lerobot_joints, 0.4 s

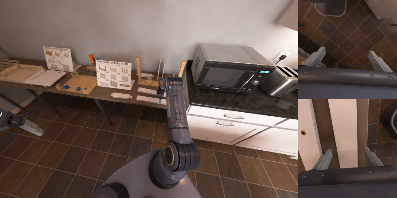R joints 22 65 -16 52 -4 55 -76, 574 -467 825, 0 0 -100, -77 64 1, 79. L joints -7 -6 4 89 -20 100 8, 333 277 1279, 0 0 -100, 0 100 0, 110. Torso joints 585. Base. Head -29 49. Camera 41 -38 1596, 58 -32 -75, -48 -88 0
{"right_j1.pos": 22.1, "right_j2.pos": 64.9, "right_j3.pos": -15.6, "right_j4.pos": 52.0, "right_j5.pos": -4.3, "right_j6.pos": 54.6, "right_j7.pos": -75.7, "right_grip.pos": 72, "left_j1.pos": -6.9, "left_j2.pos": -5.8, "left_j3.pos": 4.1, "left_j4.pos": 89.5, "left_j5.pos": -19.6, "left_j6.pos": 99.6, "left_j7.pos": 8.2, "left_grip.pos": 100, "t1.pos": 585.1, "forward.pos": 0.0, "left.pos": 0.0, "turn_left.pos": 0.0, "pan.pos": -28.6, "tilt.pos": 48.7}

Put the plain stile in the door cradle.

{"right_j1.pos": 23.3, "right_j2.pos": 68.4, "right_j3.pos": -15.2, "right_j4.pos": 50.2, "right_j5.pos": -4.3, "right_j6.pos": 52.7, "right_j7.pos": -75.8, "right_grip.pos": 72, "left_j1.pos": -6.9, "left_j2.pos": -5.8, "left_j3.pos": 4.1, "left_j4.pos": 89.5, "left_j5.pos": -19.6, "left_j6.pos": 99.6, "left_j7.pos": 8.2, "left_grip.pos": 100, "t1.pos": 585.2, "forward.pos": 0.0, "left.pos": 0.0, "turn_left.pos": 0.0, "pan.pos": -28.7, "tilt.pos": 48.6}
